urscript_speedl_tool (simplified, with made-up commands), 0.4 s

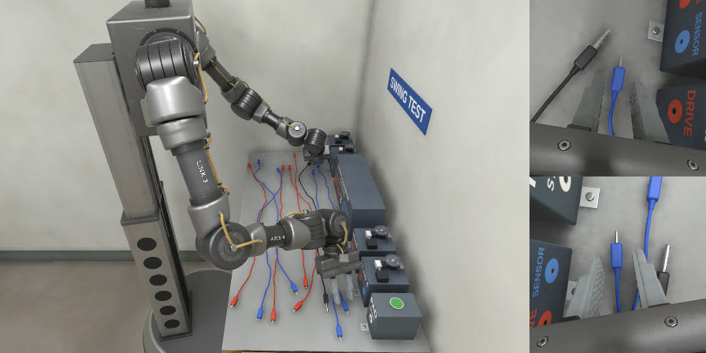R 189 781 569, 15 87 -47, -95 0 -32, 29. L 212 779 1266, 16 81 56, 99 -14 -8, 26. Base. Camera 1590, -2 56 83, 100 3 0

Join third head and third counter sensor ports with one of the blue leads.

right: speedl(in_tool([-0.001, 0.000, 0.023, 0.00, 0.00, 0.00]), a=5)
right: rq_move(187)
left: speedl(in_tool([-0.001, 0.001, 0.024, 0.00, 0.00, 0.00]), a=5)
left: rq_move(194)
set_base([0.000, 0.000, 0.000])
